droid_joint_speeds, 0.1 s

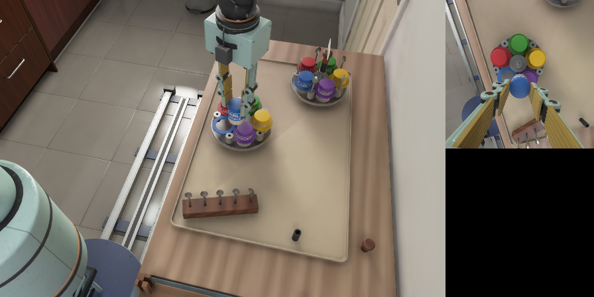R joints 49 29 121 -2 29 -25, 443 -477 1007, 0 -2 -100, -38 -93 2, 44. Torso joints 156. Camera -180 -590 1684, 57 13 -81, 23 -97 0

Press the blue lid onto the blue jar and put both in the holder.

[-0.12, 0.09, 0.14, 0.02, -0.23, 0.08, 0.80, 0.000]
